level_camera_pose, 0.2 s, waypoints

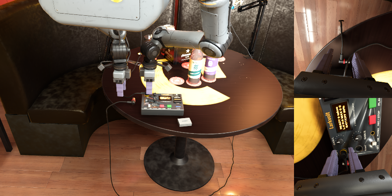R 18 671 1043, -1 100 0, -4 0 -100, 29. L -117 673 1034, 0 100 -1, 12 1 99, 50. Camera 1510, 1 57 82, 100 -1 0
R504668511499600500496500400029 L471668509500600499512501599050

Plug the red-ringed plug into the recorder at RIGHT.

R508663511500600500496500400034 L476674508500600499506501600023
